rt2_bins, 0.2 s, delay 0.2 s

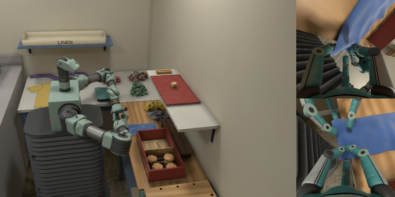R 365 -56 16, 15 70 -69, 77 -52 -36, 0, tips 0 -4 148, 6 4 148, -9 8 148. L 366 13 28, 15 -70 -70, 92 -16 36, 33, tips 0 24 147, 21 -12 147, -21 -12 147. Base. Camera 127 -1621 1156, 22 85 -49, 97 -22 4

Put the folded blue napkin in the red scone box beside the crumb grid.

0 128 128 128 128 128 128 201 128 128 128 128 128 128 128 128 128 128 129 126 128 128 128 225 128 125 128 126 129 128 131 130 128 128 128 128
